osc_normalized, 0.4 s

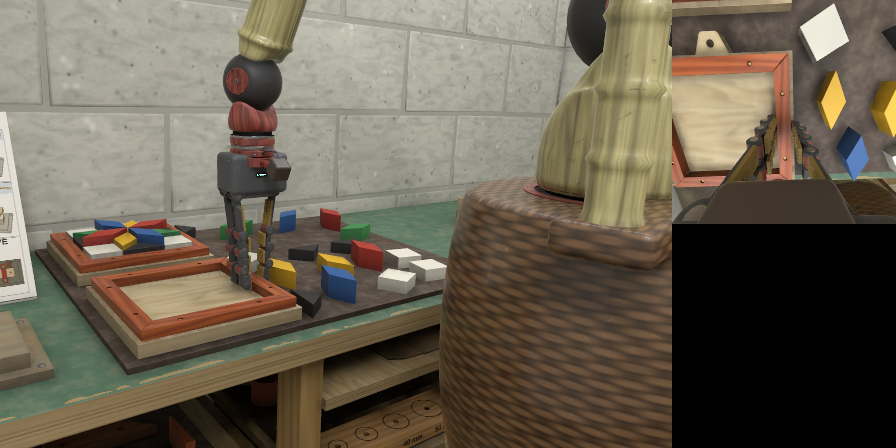R 497 147 912, -1 0 -100, -18 -98 0, 24. Base. Camera -138 673 1186, 65 -73 -23, -74 -67 5

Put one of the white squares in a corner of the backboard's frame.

[0.003, 0.004, 0.035, 0.000, 0.000, 0.000, 0.45, 0.000, 0.000, 0.000]
